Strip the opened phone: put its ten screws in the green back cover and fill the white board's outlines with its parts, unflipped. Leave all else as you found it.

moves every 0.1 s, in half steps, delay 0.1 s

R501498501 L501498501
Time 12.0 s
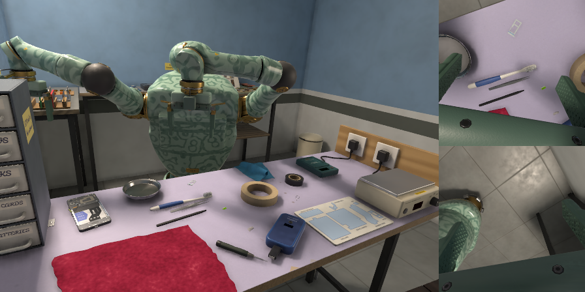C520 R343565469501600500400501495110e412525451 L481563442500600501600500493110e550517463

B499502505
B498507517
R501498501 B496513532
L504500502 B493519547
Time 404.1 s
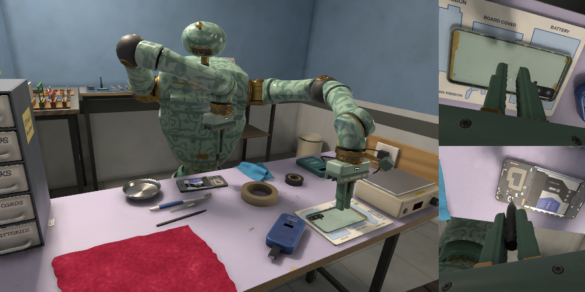C520 R503578451500600500433500425011e435504462 L585595400503599490411498454012e591527476

R496524498e499508496
R496518498e500506497
Re497500500
R500498503
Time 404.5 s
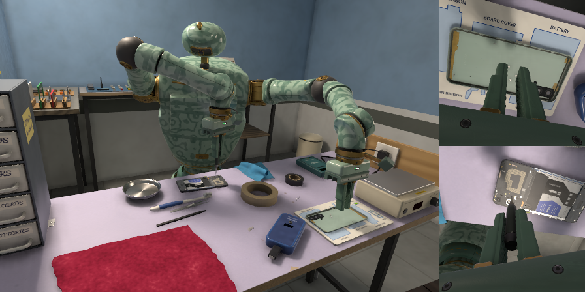C520 R502582451500600500433500425011e435505461 L585595399503599490411498454012e592527476

R500498503
hold
R500504500501502499500
R500506503
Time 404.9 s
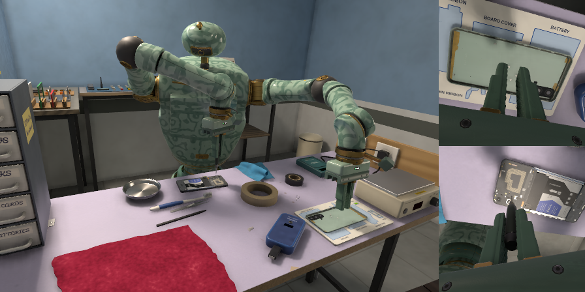C520 R502582451500600500433500426011e435505461 L585595399503599490411498454012e592527477

R500506503
R501504501
R501502501
R501500501
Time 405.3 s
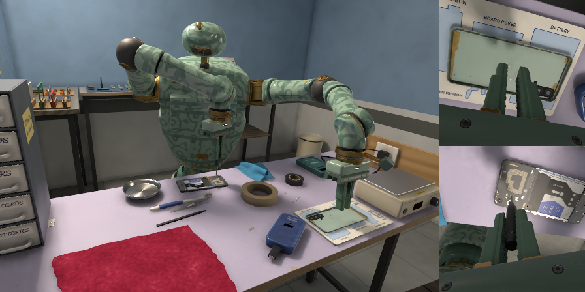C520 R503583451500600500433500426011e435506460 L585595400503599490411498454012e592527476

hold
R503498503
hold
hold
R499498501
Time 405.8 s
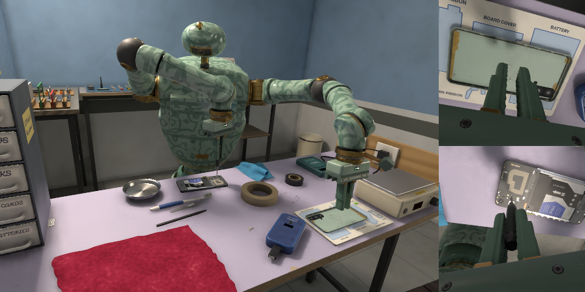C520 R503583451500600500433500426011e435506460 L585595400503599490411498454012e592527476

hold
R499496501
R499494501
R500492503
R501492501
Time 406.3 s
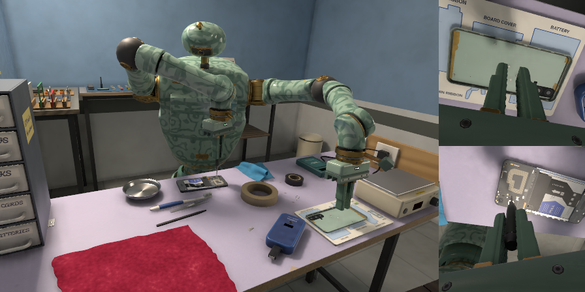C520 R503583451500600500433500426011e435506461 L585595400503599490411498454012e592527476

R500490500
R499488501
R499486501
R501486501
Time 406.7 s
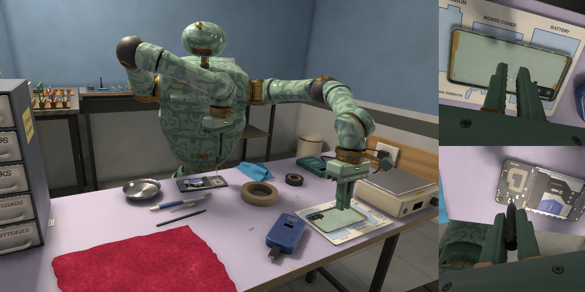C520 R503581451500600500433500426011e435505461 L585595399503599490411498454012e592527476

R501486501
R499490501
R499494501
hold
